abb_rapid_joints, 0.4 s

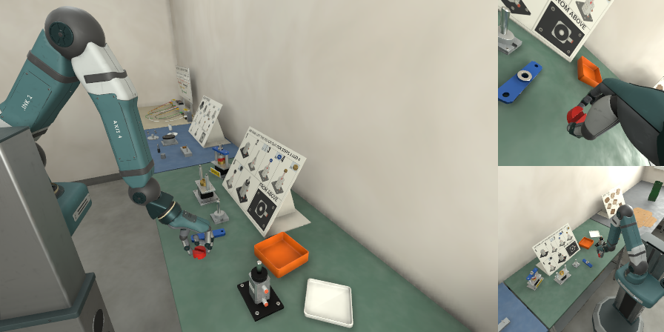R joints 101 34 141 -33 -5, -6 -399 59, -6 0 -100, -12 -99 1, 19, tips 15 22 124, 16 70 125, 7 44 67. Torso joints 715. Base. Camera -609 -437 587, 89 -17 -41, -20 -98 -3
MoveAbsJ [101.0,34.5,140.7,-32.8,-5.5], vmax, fine, tool0;
g_MoveTo 19.4;
Set_thumb [15.1,22.2,123.9];
Set_index [15.7,69.5,125.3];
Set_middle [6.6,43.7,66.9];
Set_torso [715.3];
Set_base [0.0,0.0,0.0];

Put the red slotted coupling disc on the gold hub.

MoveAbsJ [89.5,24.5,142.2,-24.0,-4.9], vmax, fine, tool0;
g_MoveTo 4.3;
Set_thumb [15.9,34.3,121.3];
Set_index [17.1,56.5,122.2];
Set_middle [6.6,44.6,63.5];
Set_base [0.2,0.0,0.0];
